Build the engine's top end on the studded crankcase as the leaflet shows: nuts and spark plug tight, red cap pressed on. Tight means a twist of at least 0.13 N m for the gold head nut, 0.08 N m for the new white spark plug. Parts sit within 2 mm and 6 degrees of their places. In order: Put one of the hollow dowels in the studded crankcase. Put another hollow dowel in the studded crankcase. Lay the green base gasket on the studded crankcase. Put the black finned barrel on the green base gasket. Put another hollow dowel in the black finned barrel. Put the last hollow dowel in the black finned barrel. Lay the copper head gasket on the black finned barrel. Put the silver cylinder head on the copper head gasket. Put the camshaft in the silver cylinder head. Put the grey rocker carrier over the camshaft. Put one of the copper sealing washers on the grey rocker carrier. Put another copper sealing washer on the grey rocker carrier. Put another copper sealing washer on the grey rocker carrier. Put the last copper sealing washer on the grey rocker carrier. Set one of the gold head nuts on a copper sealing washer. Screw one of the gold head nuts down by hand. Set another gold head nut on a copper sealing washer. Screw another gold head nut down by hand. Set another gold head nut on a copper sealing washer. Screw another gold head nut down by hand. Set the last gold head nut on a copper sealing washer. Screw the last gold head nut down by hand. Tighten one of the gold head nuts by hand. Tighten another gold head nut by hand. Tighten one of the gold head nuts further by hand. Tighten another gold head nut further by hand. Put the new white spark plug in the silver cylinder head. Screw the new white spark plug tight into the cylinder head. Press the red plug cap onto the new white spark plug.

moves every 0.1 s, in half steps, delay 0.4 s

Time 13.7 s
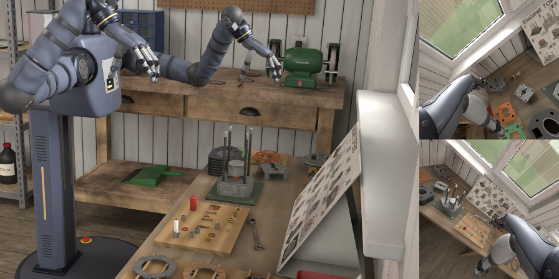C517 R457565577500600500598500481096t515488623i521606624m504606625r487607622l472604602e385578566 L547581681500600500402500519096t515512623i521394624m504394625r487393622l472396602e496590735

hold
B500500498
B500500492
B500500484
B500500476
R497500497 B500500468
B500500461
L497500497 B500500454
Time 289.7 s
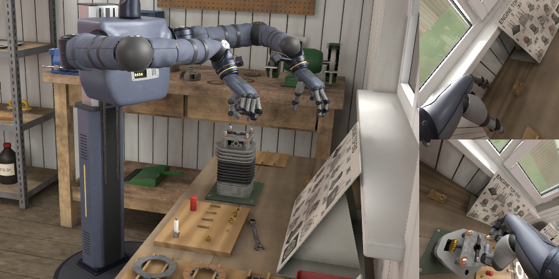C517 R529602616493599488586500450012t517528607i517565608m507544574r490540566l478539559e454550577 L588605671499600500426499568094t515508624i524399625m506399625r490459566l479461560e552553766

R467506471504464498500e426514468
R467516471504464501500
R469528472504464501500
R469542472504464501500
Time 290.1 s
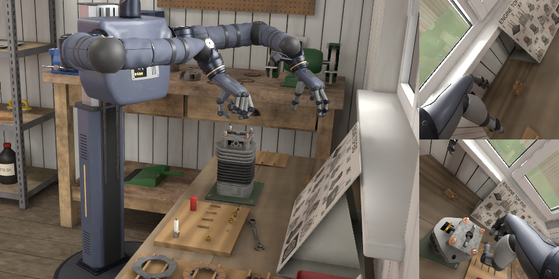C517 R523601610498599490597500476012t517528607i517565608m507544574r490540566l478539559e438552568 L588605671499600500426499568094t515508624i524399625m506399625r490459566l479461560e552553766

R469554469504464501500
R469562469504464501500
R467570471504464501500
R469572472504464501500
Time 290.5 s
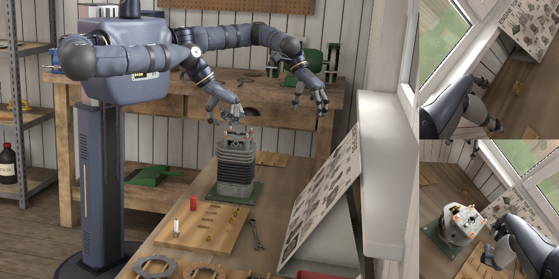C517 R516607604500600492600500504012t517528607i517565608m507544574r490540566l478539559e423557563 L588605671499600500426499568094t515508624i524399625m506399625r490459566l479461560e552553766

R470572470504462501500
R469572469504462501500e470526500
R469572469503464500500e482526502
R470570470503464500500
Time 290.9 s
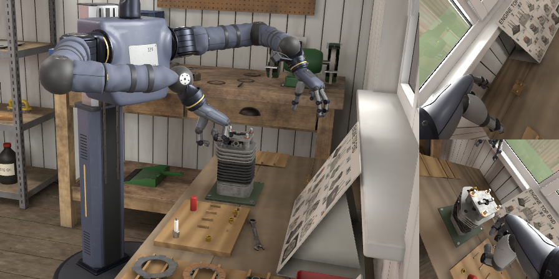C517 R509622597501600495595501531012t517528607i517565608m507544574r490540566l478539559e412565561 L588605671499600500426499568094t515508624i524399625m506399625r490459566l479461560e552553766

R470570473503464503500
R473566476501468501500
R484554485500480500500
R493540493500490500500
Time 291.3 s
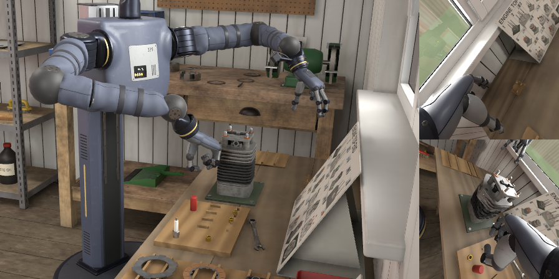C517 R502638591501600499583500556012t517528607i517565608m507544574r490540566l478539559e407571562 L588605671499600500426499568094t515508624i524399625m506399625r490459566l479461560e552553766

R497522497
R500506500
hold
hold
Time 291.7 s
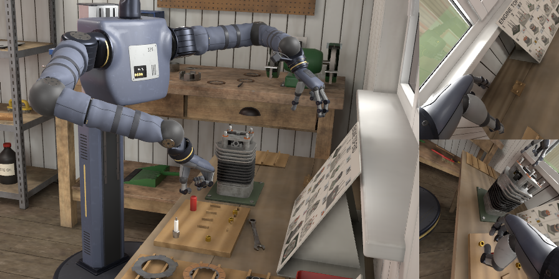C517 R498650587500600500572500569012t517528607i517565608m507544574r490540566l478539559e407578563 L588605671499600500426499568094t515508624i524399625m506399625r490459566l479461560e552553766

R500510500500502500500
R499518499500506500500
R499522499501506501500
R499522499500504500500
R500520500
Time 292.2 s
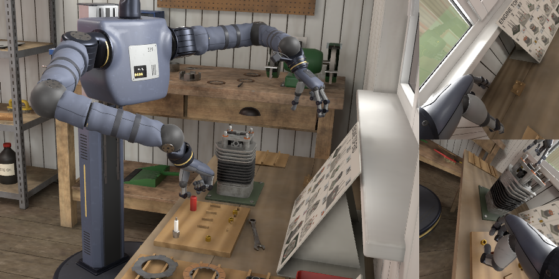C517 R498651587500600500572500569012t517528607i517565608m507544574r490540566l478539559e408579563 L588605671499600500426499568094t515508624i524399625m506399625r490459566l479461560e552553766

R500516500
R500510500
hold
hold
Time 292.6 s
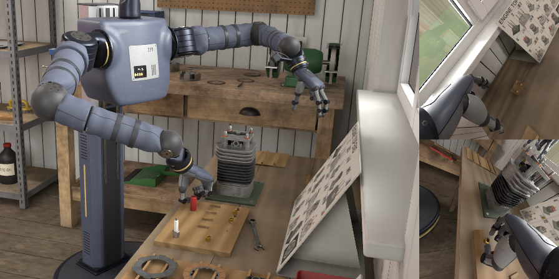C517 R498656587500600500575500567012t517528607i517565608m507544574r490540566l478539559e408581564 L588605671499600500426499568094t515508624i524399625m506399625r490459566l479461560e552553766

Rt500504500i501496500
Rt500505500i501495500
Ri501495500
Rt500503500i500495500
hold
